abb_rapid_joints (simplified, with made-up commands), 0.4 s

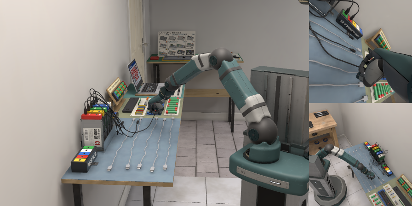R joints 101 35 88 15 -20, -71 -661 53, -22 -8 -97, 7 -100 6, 0, tips 17 45 105, 19 59 107, 7 45 63. Torso joints 494. Base. Camera 1325 566 681, -72 -64 -29, -66 75 -2
MoveAbsJ [101.4,35.2,87.8,14.8,-19.6], v10, fine, tool0;
g_MoveTo 0.0;
Set_thumb [16.6,45.2,104.5];
Set_index [18.7,59.0,106.9];
Set_middle [6.7,44.9,63.3];
Set_torso [494.1];
Set_base [0.0,0.0,0.0];

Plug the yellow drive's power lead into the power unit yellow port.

MoveAbsJ [100.7,32.2,88.0,11.7,-2.1], v150, fine, tool0;
Set_thumb [20.6,59.3,94.7];
Set_index [21.2,44.1,98.1];
Set_middle [6.7,44.9,64.7];
